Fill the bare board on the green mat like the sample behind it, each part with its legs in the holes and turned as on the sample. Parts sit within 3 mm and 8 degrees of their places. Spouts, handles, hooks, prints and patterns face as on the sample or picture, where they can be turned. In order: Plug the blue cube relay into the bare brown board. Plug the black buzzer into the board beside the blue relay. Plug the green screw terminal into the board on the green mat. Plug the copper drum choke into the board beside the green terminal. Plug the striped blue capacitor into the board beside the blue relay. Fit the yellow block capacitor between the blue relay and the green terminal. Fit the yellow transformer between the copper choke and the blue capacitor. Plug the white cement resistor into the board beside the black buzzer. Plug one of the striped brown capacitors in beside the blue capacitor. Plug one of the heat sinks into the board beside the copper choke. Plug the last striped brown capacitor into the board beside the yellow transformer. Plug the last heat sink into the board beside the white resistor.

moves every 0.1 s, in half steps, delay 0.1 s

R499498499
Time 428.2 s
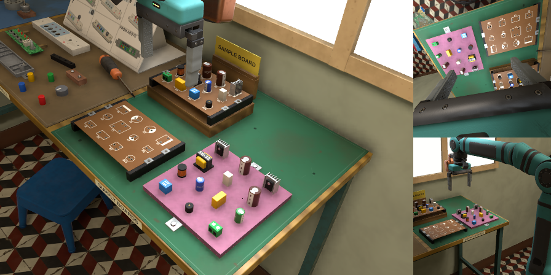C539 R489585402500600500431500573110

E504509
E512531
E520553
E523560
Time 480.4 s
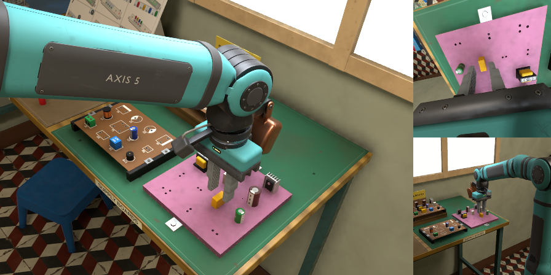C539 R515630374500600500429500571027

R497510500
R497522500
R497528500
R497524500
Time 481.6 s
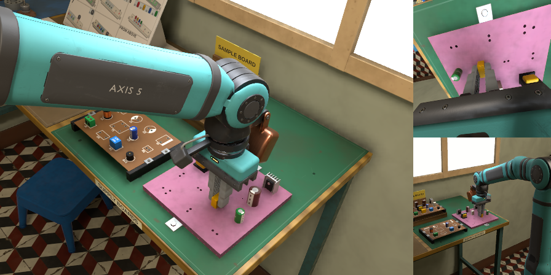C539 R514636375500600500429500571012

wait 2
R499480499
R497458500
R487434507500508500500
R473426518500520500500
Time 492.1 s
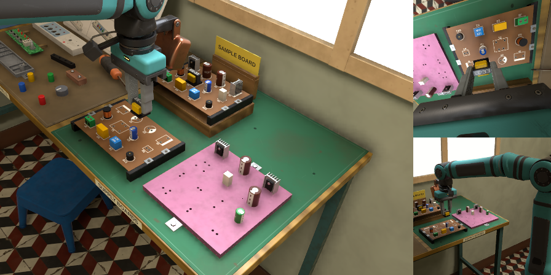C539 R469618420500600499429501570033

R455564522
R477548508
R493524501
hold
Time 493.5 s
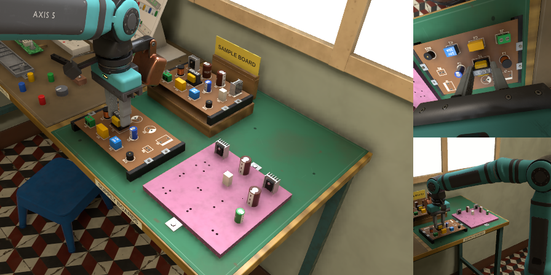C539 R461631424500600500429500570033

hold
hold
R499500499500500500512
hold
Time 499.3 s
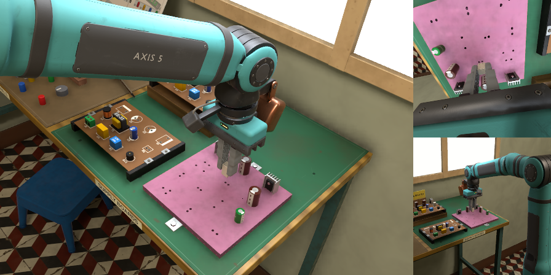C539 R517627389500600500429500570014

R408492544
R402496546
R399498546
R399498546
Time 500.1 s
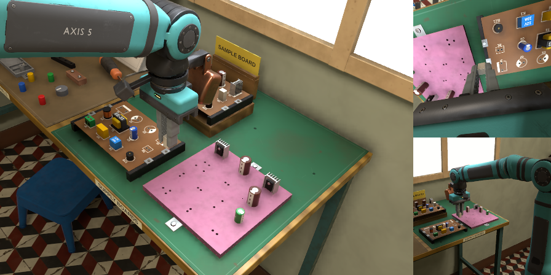C539 R485625404501600500429501570014

R460524517
R482522507
R493512501
hold
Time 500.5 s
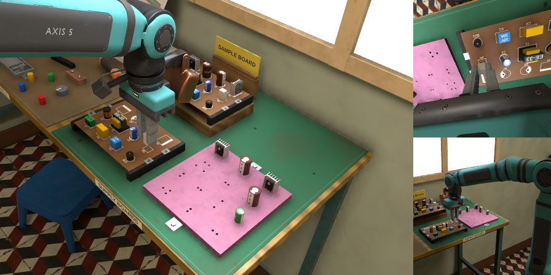C539 R478629407500600500429500570014

hold
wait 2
R501500499
R501504499
R500506500
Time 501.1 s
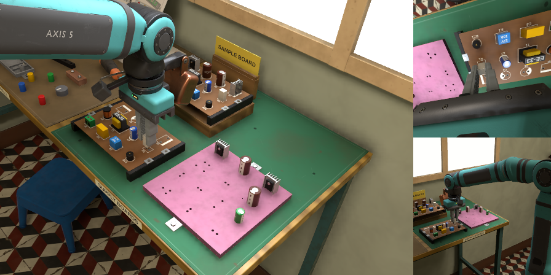C539 R478630407500600500429500570014

R499508499
R499510499
R499510499
R499506499
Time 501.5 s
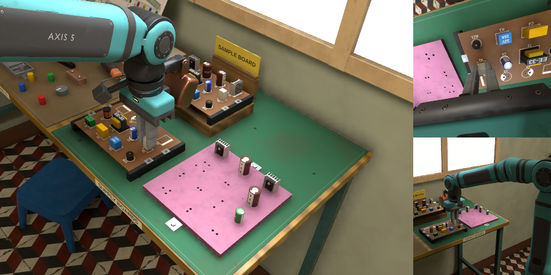C539 R478632407500600500429500570014

hold
hold
R499500499500500500512
hold
hold
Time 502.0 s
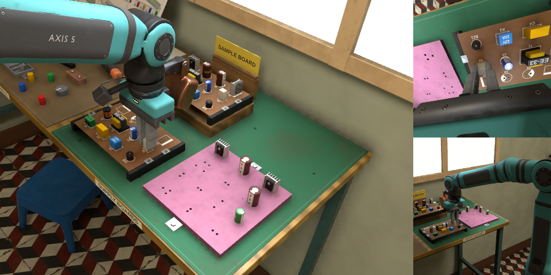C539 R478632407500600500429500570026

hold
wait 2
R500484497
R500472497
R500462497500502500500
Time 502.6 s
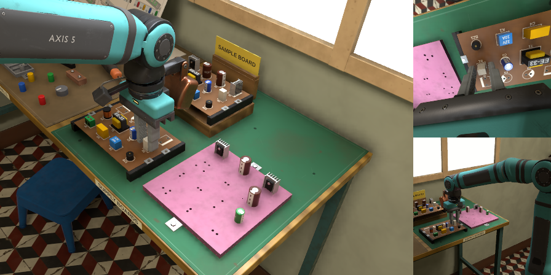C539 R478631407500600500429500570026

R506462494500508500500
R530474482500526500500
R558484464500548500508
R585494448500572500500
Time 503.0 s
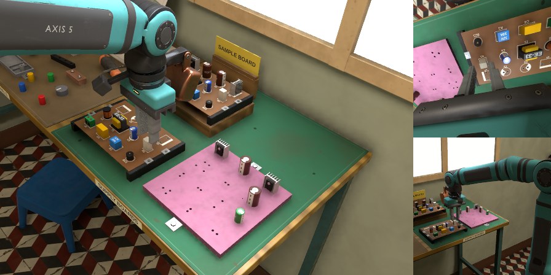C539 R481626406500600500435500576026

R603498439500590500500
R613498431500598500500
R616498429500600500500
R617498428499600498500
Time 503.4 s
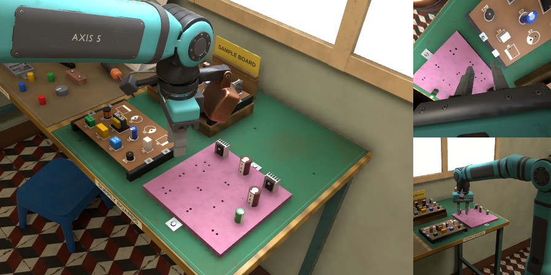C539 R498626396499600500481499598034

R617498429498602498500
R618498428498602498500
R613498431500598498500
R598502441499584498500
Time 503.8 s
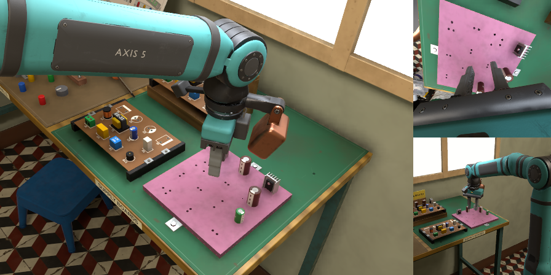C539 R518626384499600500540500592034

R575502454499566498500
R546504471497540499500
R523502486
R506500495499506499500
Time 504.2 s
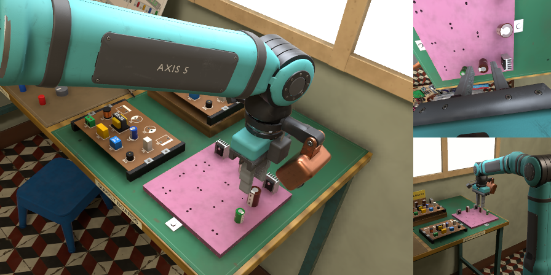C539 R530627377499600500570500572034

hold
hold
hold
R497510500
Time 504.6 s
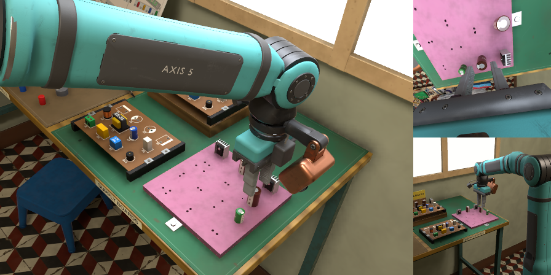C539 R531627376500600500571500571034

R496522499
R496528499
R497524500
R497516500
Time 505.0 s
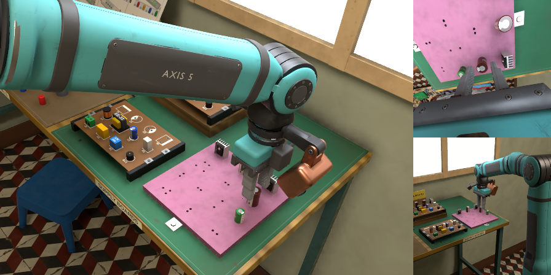C539 R531630376500600500571500571034

hold
R499502499
hold
R499498499500500500466
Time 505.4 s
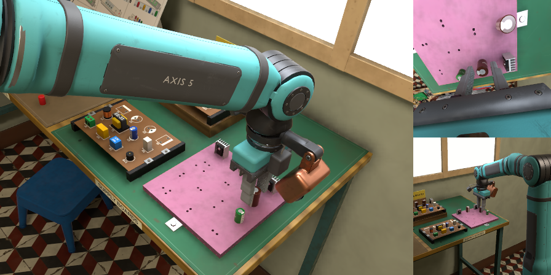C539 R531632376500600500571500571034

R497498500
hold
hold
hold
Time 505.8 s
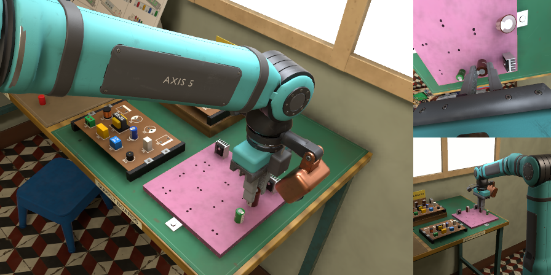C539 R531632376500600500571500571021

hold
R499482499
R497468500500498500500
R490454507500492500500
R477454520500482500500
R454466539500464500500
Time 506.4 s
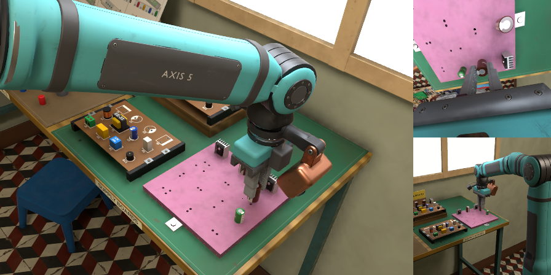C539 R530628377500600500569500573021

R432480559500444500500
R415492573500430500500
R409496579501424502500
R407498581503422501500
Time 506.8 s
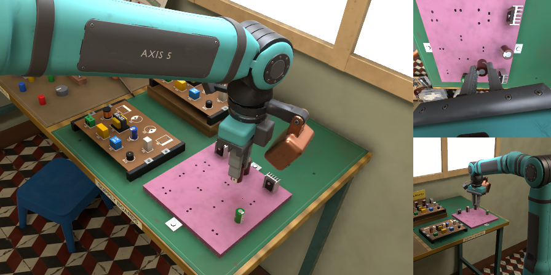C539 R519624387500600499542501591021

R406498582503422501500
R406498581502422499500
R404498580500422500500
R406498581500422502500
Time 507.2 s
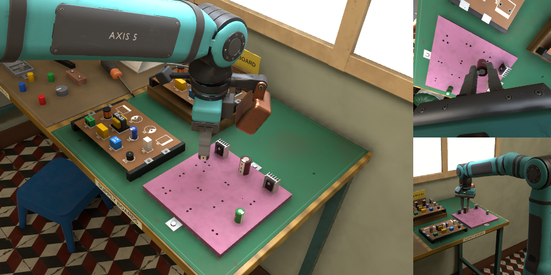C539 R503624401501600500497501600021

R406498582502422502500
R408498581502422502500
R408498579502424501500
R422504567502436501500
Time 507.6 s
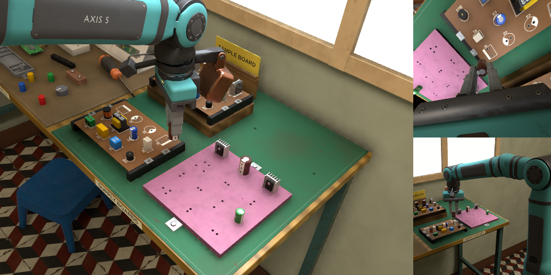C539 R487624415500600499453501588021

R440510552502450501500
R464514531502470501500
R483514514
hold
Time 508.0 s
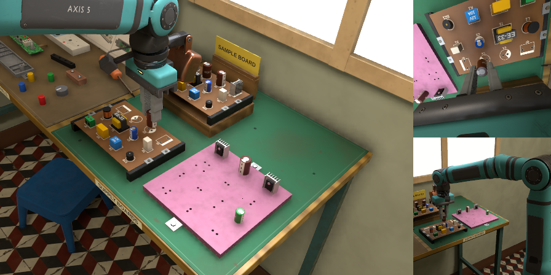C539 R478626423500600500430500572021

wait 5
R500498497
hold
hold
R500498497
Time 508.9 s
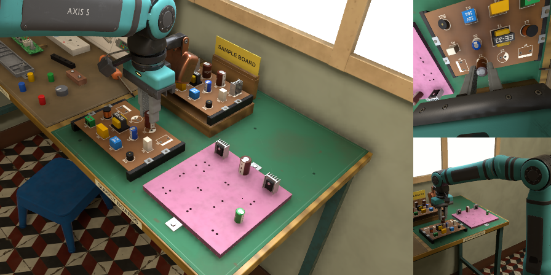C539 R478627424500600500430500571021

R501502499
R501504499
R500508500
R499508499
R499510499
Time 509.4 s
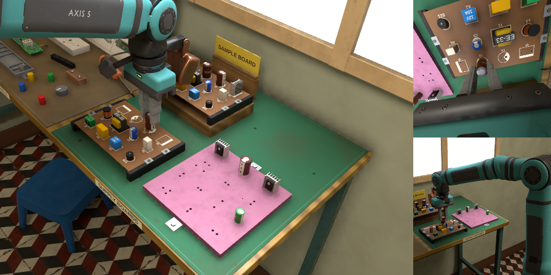C539 R478629424500600500430500571021

R500508497
hold
hold
R499500499500498500512
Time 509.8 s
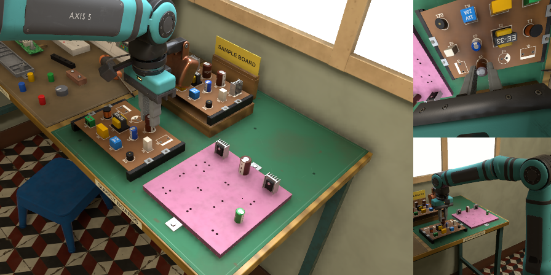C539 R478630424500600500430500571021

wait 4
R500498497
hold
hold
R499480499
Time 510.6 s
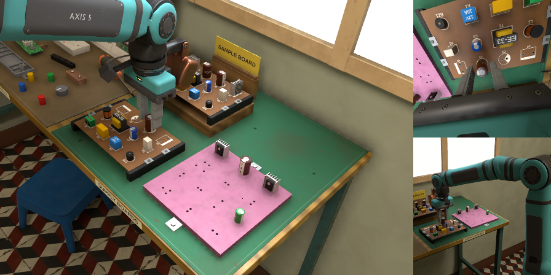C539 R478630424500600500429500571033

R501462499
R511448494
R527448487
R558462476
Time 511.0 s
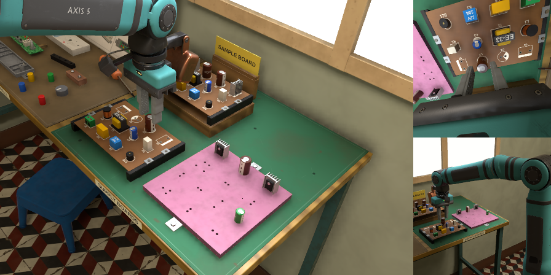C539 R479625423500600500429500570033

R588480464500500500506
R610492455
R619498452
R622498452
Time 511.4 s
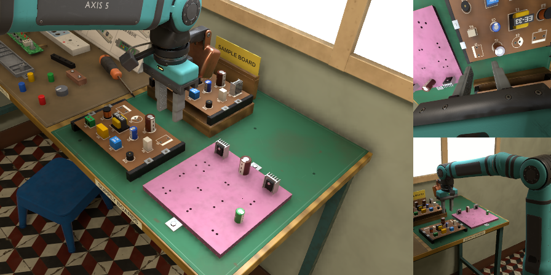C539 R493621418499600500429500570039

R618500454
R601516459
R578530468
R547534479
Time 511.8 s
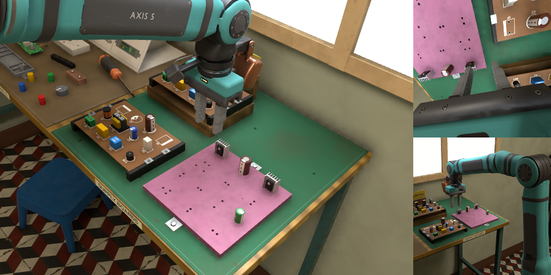C539 R513623410499600500429499570039

R521530490
hold
R499506499
hold
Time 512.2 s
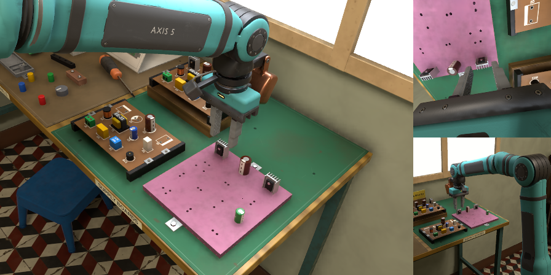C539 R517628409500600500429500570039

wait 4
R499498501
hold
hold
hold
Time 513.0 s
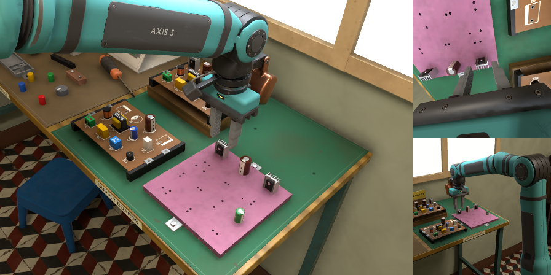C539 R517628409500600500429500570039

R497508497
R497520497
R499526499
R499524499
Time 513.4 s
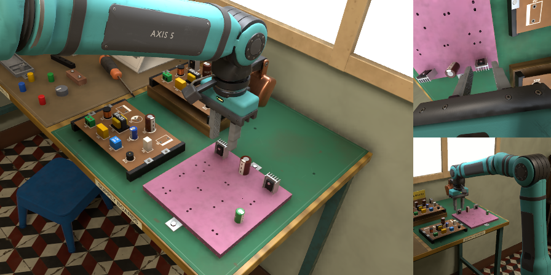C539 R517631409500600500429500570039

R499516499
R499510499
hold
hold
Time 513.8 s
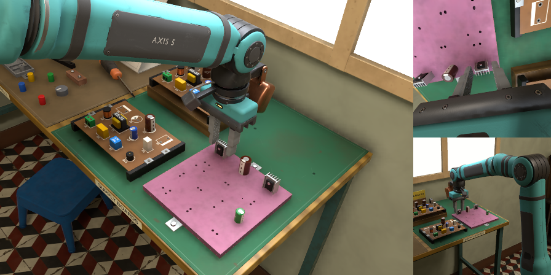C539 R517633409500600500429500570039

hold
R499498499500500500461
hold
hold
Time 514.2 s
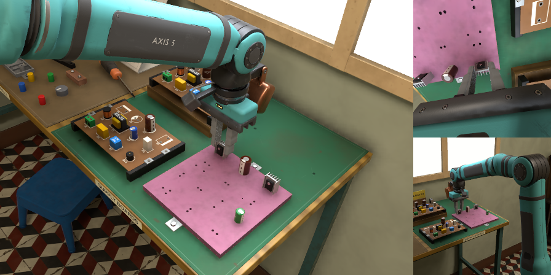C539 R517633409500600500429500570026

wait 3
R499478499
R497458500
R487428504
R472414514
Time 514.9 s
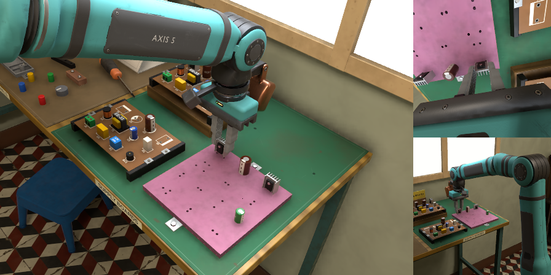C539 R517629409500600500429500570025

R443424531
R416450546
R397476558
R388490563
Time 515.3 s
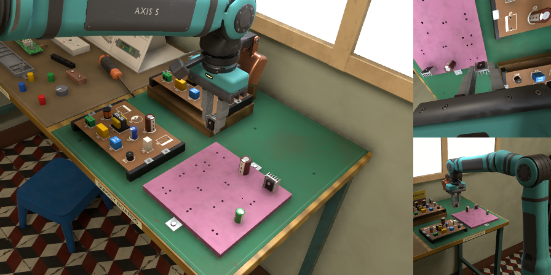C539 R507618415500600500429500570025

R385494563
R384496565
R384498565
R384500565
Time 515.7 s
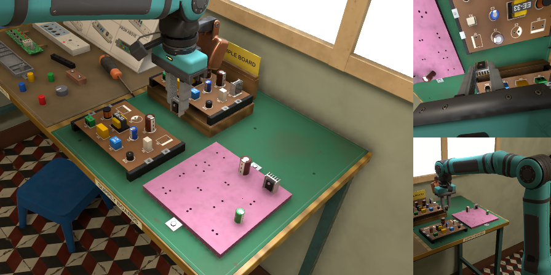C539 R488617426500600500429501570025

R385506563
R388514560
R405534552
R425552541
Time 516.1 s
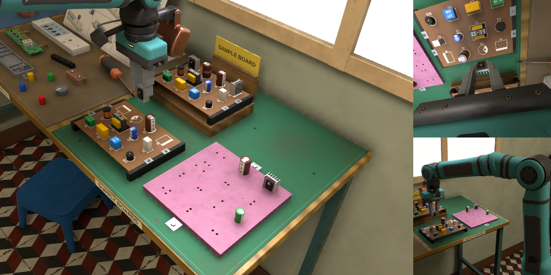C539 R468619437501600500429501570025

R456552524
R479540510
R494520500
hold
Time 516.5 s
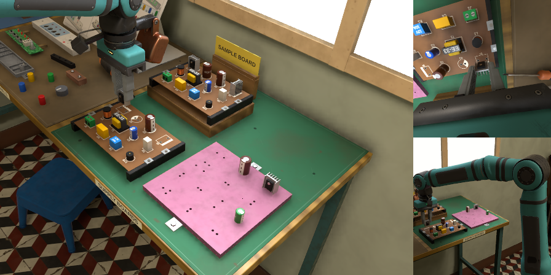C539 R461627441500600500429500570025

R500500497
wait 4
R501498496
hold
hold
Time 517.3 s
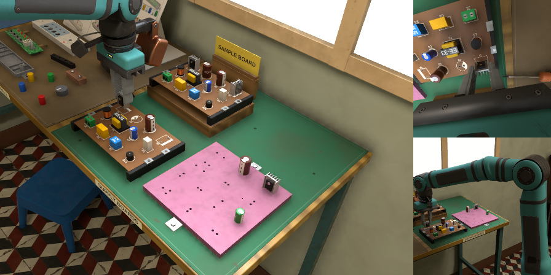C539 R461628441500600500429500570025

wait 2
R500498497
R500502497
R500506497
R500508497
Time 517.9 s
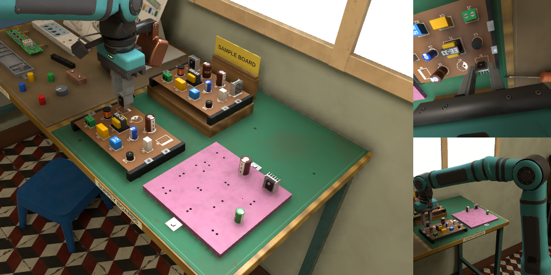C539 R461629441500600500429500570025

R499510499
R500508497
R500508497
hold
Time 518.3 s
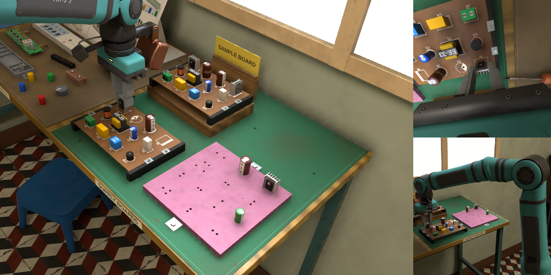C539 R461631441500600500429500570025

hold
R500498497
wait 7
R500498497500500500512
hold
hold
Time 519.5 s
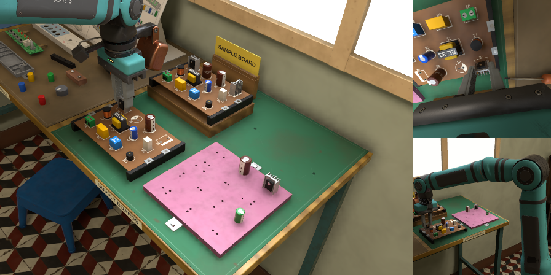C539 R461631441500600500429500570037

hold
R500478497
R501460496
R510442490500492500500
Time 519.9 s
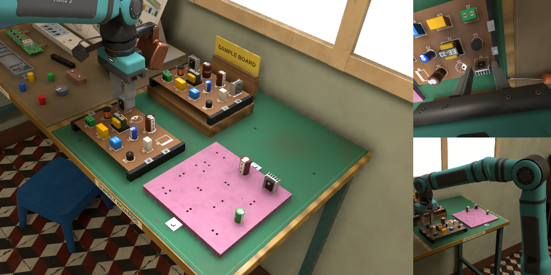C539 R461628441500600500429500570037

R526440480500482500500
R557454461500462500500
R586474443500444500497
R607490428500430500500
